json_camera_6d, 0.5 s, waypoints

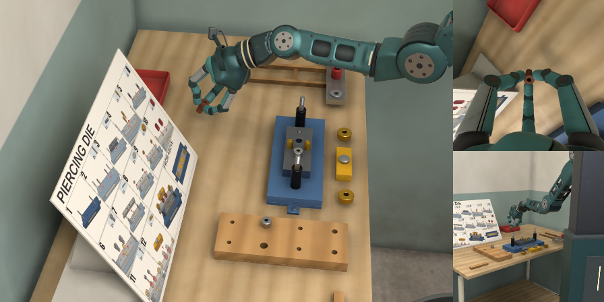R -46 -106 1587, -45 56 70, 89 31 33, 15, tips 0 -15 152, 15 8 152, -13 8 152. Base. Camera 1849, 0 -76 -66
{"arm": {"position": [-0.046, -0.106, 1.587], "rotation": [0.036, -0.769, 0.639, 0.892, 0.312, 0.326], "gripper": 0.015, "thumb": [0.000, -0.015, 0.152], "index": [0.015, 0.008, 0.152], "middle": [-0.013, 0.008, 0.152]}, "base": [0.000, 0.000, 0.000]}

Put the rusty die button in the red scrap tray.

{"arm": {"position": [-0.048, -0.106, 1.590], "rotation": [0.035, -0.767, 0.641, 0.894, 0.310, 0.323], "gripper": 0.001, "thumb": [0.000, -0.007, 0.148], "index": [0.005, 0.000, 0.146], "middle": [-0.005, 0.003, 0.148]}, "base": [0.131, 0.000, -0.001]}
